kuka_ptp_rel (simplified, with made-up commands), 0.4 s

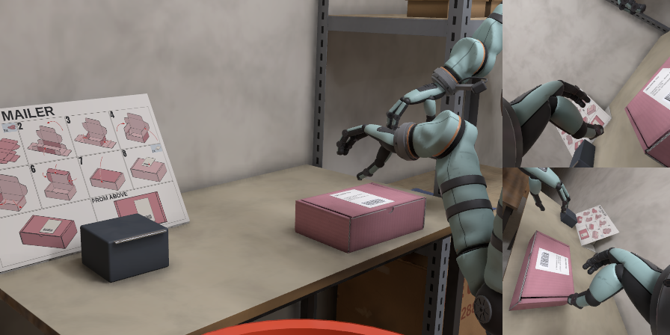R joints 134 55 -136 120 11 -11 118, 476 -68 201, 11 13 -98, 62 77 17, 52, tips 12 7 104, 18 72 105, 3 72 105. L joints 7 4 -24 144 -8 -85 36, 436 162 180, 63 18 -76, -78 7 -63, 46, tips 12 -10 104, 18 -69 105, 4 -69 105. Torso joints 238. Base. Camera -323 1104 471, 72 -65 -25, -67 -74 1

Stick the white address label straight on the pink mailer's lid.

END
